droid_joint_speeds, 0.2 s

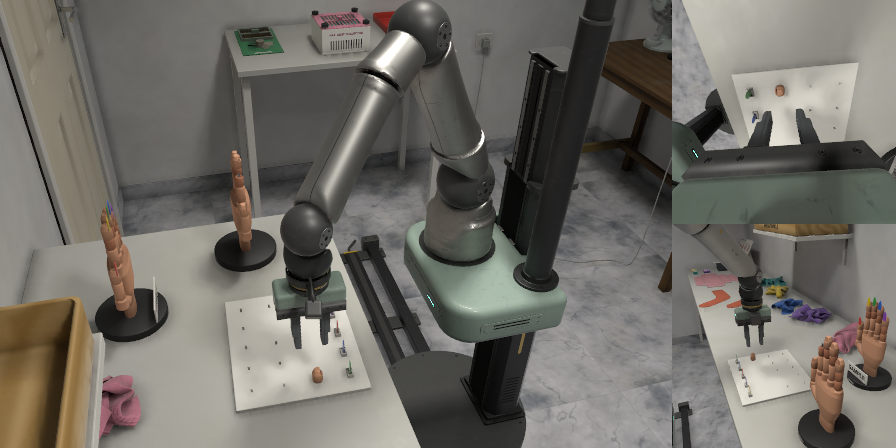R joints -24 22 12 111 -6 48 132, 423 262 89, 0 0 -100, 100 -4 0, 34. Torso joints 416. Camera 561 989 841, -20 -79 -58, -97 24 0

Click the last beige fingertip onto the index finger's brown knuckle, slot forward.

[-0.18, 0.21, -0.01, -0.05, -0.07, -0.16, 0.21, 0.69, 0.000]
